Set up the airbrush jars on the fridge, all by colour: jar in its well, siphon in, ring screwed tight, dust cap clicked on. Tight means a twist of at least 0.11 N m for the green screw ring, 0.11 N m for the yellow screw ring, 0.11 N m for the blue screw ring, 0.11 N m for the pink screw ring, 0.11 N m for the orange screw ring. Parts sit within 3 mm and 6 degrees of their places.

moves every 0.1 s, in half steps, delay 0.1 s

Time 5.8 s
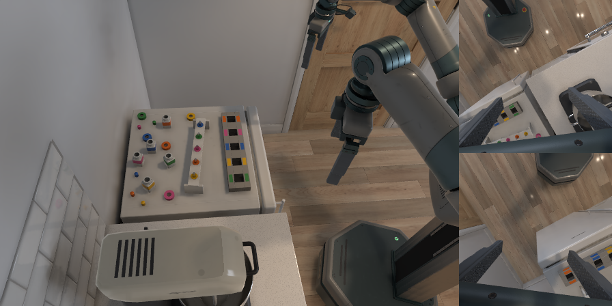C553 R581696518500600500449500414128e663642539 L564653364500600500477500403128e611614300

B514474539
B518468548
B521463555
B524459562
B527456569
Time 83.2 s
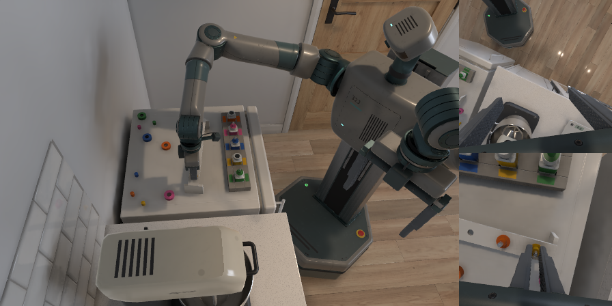C553 R473759422500600500509500400014e488669503 L579653333500600500564500423128e659614332

R502438500e506472500
R506420502e508464500
R512420506e510462506
R526432514e510466516
R553448531
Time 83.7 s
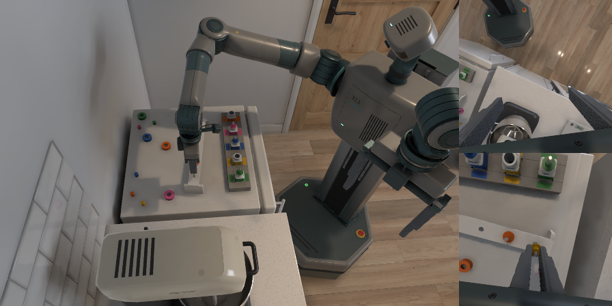C553 R474746422499600500509500400014e490662506 L579653333500600500564500423128e659614332

R583460547
R605472562
R617480566e513486562
R621488568e513490558
R619496568e513492552
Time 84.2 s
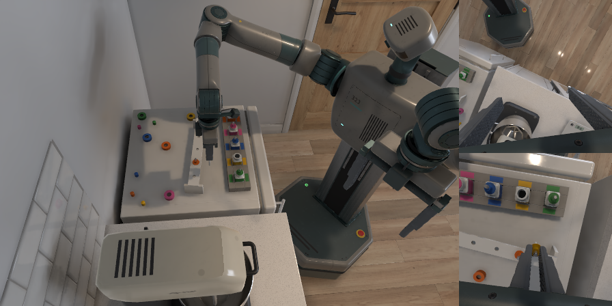C553 R492739433498600499509499400014e493658519 L579653333500600500564500423128e659614332

R609504564e509500544
R595512556e507502534
R569516539
R546518525
R524512512
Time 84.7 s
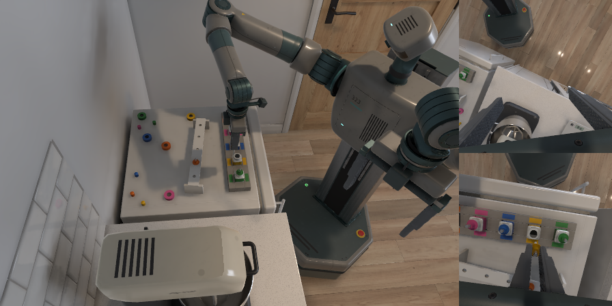C553 R513741444499600500510500400014e495658526 L579653333500600500564500423128e659614332

hold
hold
hold
R502514500
R502530500
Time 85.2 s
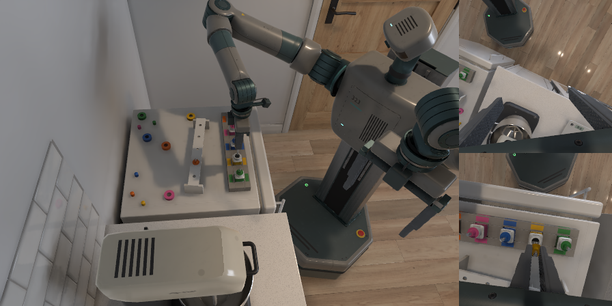C553 R514743445500600500509500400014e495659526 L579653333500600500564500423128e659614332

R502554502
R500568502
R502564502e488528488
R502548500
R502528500
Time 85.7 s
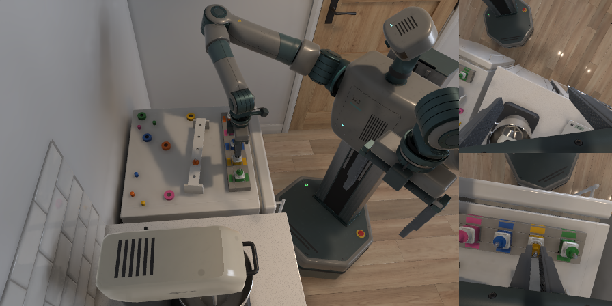C553 R514755445500600500509500400014e492665524 L578653333500600500564500423128e659614332

R502516500
hold
hold
hold
R502500500500500500514
hold
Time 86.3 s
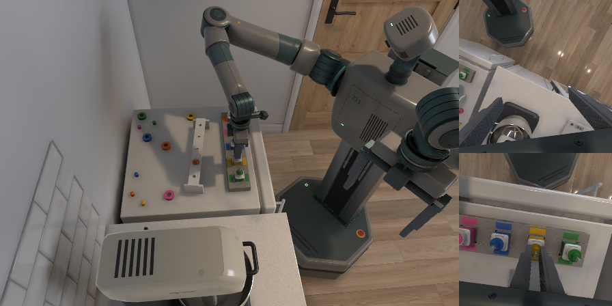C553 R514757445500600500509500400024e492666524 L579653333500600500564500423128e659614332

hold
R502498502
R502490502
R502478502
R500462500
